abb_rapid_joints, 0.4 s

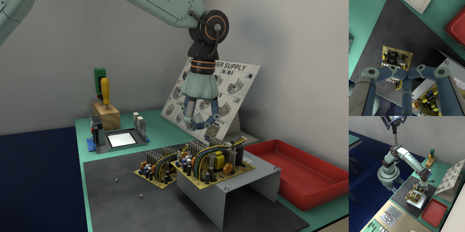R joints 5 22 81 4 68 76, 526 -32 110, -7 5 -100, 14 -99 -6, 3, tips 0 -9 132, 8 4 133, -9 5 133. Torso joints 93. Base. Camera 247 -522 330, 39 87 -31, 91 -41 1
MoveAbsJ [4.9,22.3,80.6,3.8,68.5,75.6], vmax, fine, tool0;
g_MoveTo 2.9;
Set_thumb [0.0,-9.2,132.5];
Set_index [8.0,4.5,132.6];
Set_middle [-8.5,5.1,132.6];
Set_torso [92.6];
Set_base [0.0,0.0,0.0];

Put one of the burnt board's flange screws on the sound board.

MoveAbsJ [10.5,22.8,69.6,4.8,79.4,75.5], vmax, fine, tool0;
g_MoveTo 0.0;
Set_thumb [0.0,-3.9,128.8];
Set_index [-0.4,-0.1,126.1];
Set_middle [0.0,0.5,126.1];
Set_base [0.0,0.1,0.0];
